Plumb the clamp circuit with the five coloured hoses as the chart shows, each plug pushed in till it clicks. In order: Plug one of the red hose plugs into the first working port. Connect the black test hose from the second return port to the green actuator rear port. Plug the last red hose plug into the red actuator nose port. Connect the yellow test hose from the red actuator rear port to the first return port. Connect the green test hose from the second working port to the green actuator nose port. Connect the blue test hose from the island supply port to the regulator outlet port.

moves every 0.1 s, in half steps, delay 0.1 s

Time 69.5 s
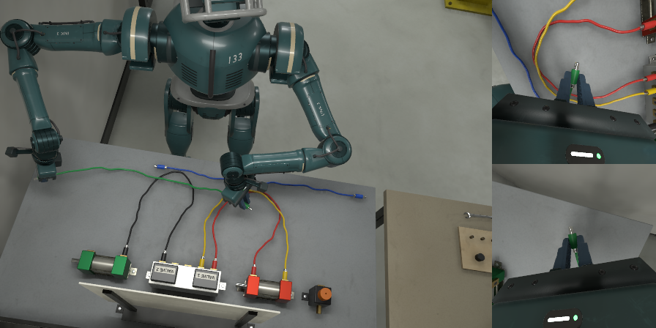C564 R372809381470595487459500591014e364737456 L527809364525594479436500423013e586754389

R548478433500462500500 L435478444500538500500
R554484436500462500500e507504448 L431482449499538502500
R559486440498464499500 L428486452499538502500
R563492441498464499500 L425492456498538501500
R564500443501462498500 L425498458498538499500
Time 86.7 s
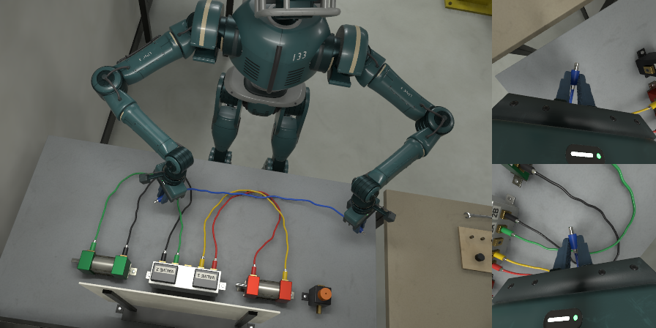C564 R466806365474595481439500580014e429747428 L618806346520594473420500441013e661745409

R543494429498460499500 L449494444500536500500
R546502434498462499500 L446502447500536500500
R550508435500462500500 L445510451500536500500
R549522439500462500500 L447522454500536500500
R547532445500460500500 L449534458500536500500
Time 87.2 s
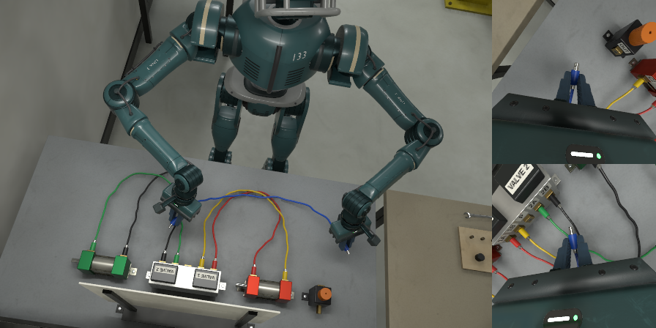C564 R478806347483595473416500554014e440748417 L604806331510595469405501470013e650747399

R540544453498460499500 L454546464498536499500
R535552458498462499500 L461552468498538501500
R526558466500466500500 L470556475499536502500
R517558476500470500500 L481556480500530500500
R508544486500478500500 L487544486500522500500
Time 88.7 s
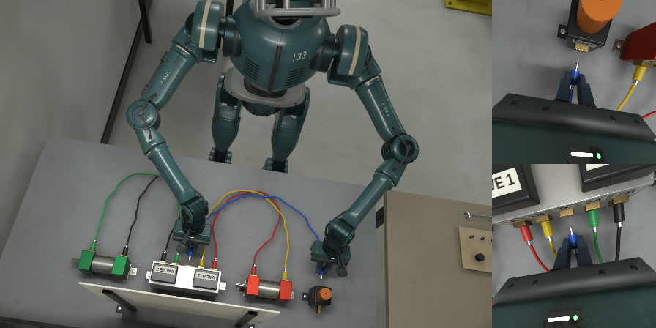C564 R488824330496594467401500513014e452756411 L592824317496595468401500513013e637755393

R499498481 L496498478
R497500480 L498498479
R497500480 L495500480
R498500479 L498500479
R496500476500500500500 L496498476
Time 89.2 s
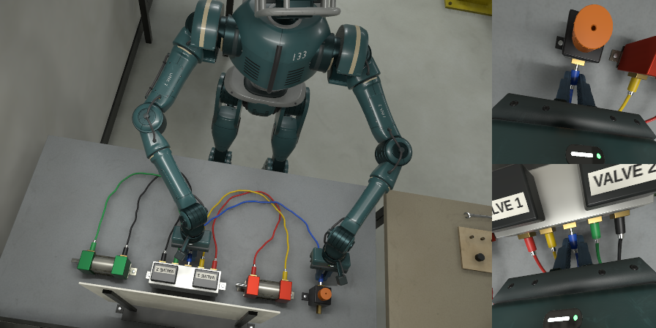C564 R488824326496595468401500513014e457756408 L591824312496595468401500513013e632755391

R496500472 L496500472
R496502470 L496500470
R496502470 L497500468
R496502476
R497502482 L497500480
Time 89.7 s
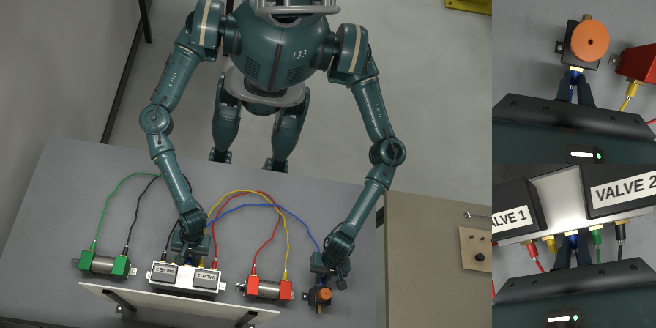C564 R488824324496595470401500513014e461756407 L591824310497595470401501513013e628755389

R499502489 L499500489
R499502496 L499500496
R499502502 L499500502
R499502504 L499500502
hold
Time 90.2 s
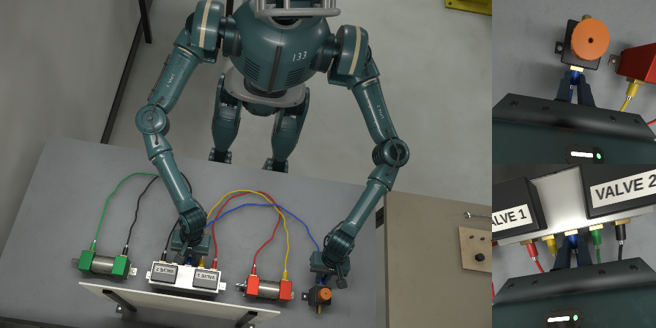C564 R488824324496595468401500513014e457756408 L591824310496595468401500513013e631755390

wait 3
L501500504
hold
hold
L499498502500500500500
hold
hold
R501500504
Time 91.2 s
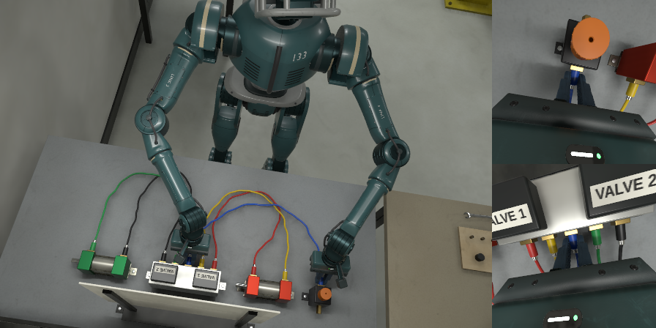C564 R488824324496594467401500513014e457756408 L591824310496594467401500513013e631755391

L500498500
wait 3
R501500504502500501514 L500498500500500500514
hold
R499500502
L499502502
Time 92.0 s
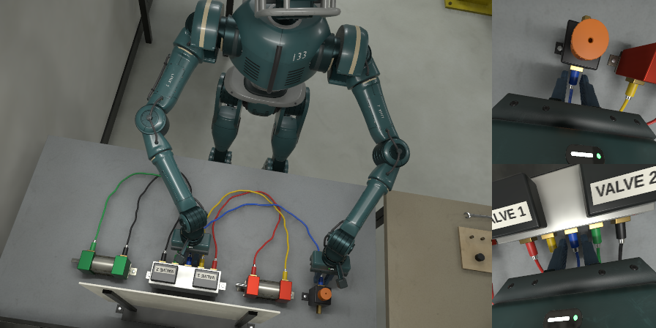C564 R488824324495595468401500513028e458756408 L591824310496594467401500513027e631755390

hold
R499496502 L501498502
R501490502 L500490506
R499476510 L502476513
R500460521 L506460523
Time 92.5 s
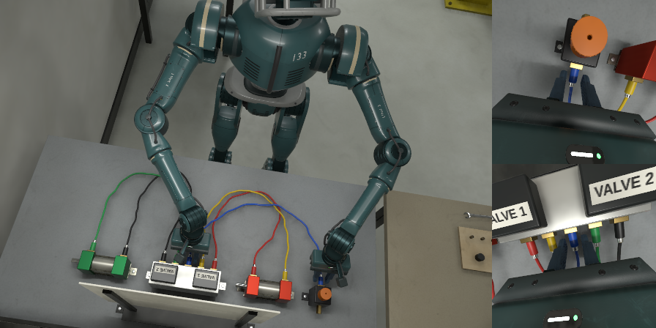C564 R488822325495595468401500513028e456754408 L591822312496594467401500513027e633754391

R496442534 L513442535
R494432548 L520434547
R491428560501500498500 L526430555
R490432570 L528430562
R488436571 L529434565
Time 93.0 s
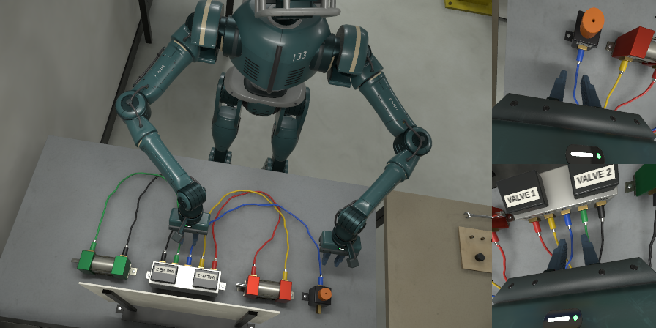C564 R486804339496595468401500513028e441747415 L596805325496594467401500513027e649746398

R487442567 L530442563
R491454554 L525454551
R493472538 L517470536
R496486520 L509484519
hold
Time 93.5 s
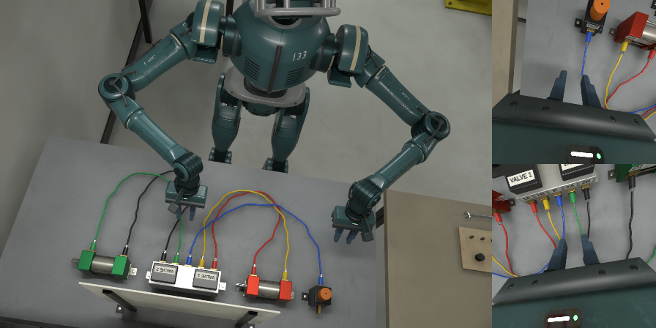C564 R484794351496595468401500512028e433743423 L602794337496594467401500513027e658742406

R500500500500500500500
hold
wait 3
R500500500 L501500498
hold
hold
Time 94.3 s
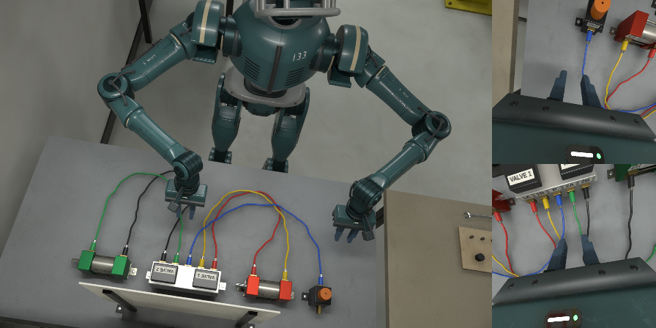C564 R483794351496595468401500512028e433743423 L602794336496594467401500513027e658742406

hold
hold
hold
hold
hold
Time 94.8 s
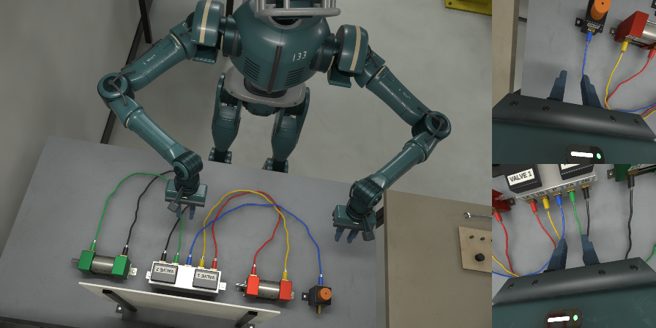C564 R483794351496595468401500512028e433743423 L602794336496594467401500513027e658742406

hold
hold
hold
hold
hold
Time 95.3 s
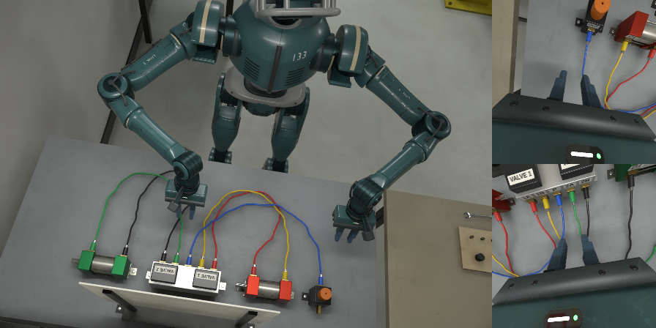C564 R483794351496595468401500512028e433743423 L602794336496594467401500513027e658742406

done
